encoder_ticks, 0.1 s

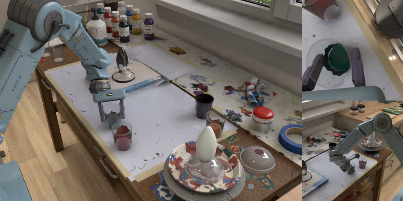R joints -11 36 20 106 -64 94 -46, 464 102 38, -22 -60 -77, -94 35 0, 54. Torso joints 344. Base. Camera 166 -647 604, 45 71 -54, 84 -55 -2
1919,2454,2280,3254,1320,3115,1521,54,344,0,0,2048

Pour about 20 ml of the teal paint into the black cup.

1918,2446,2279,3251,1320,3125,1509,50,344,0,0,2048
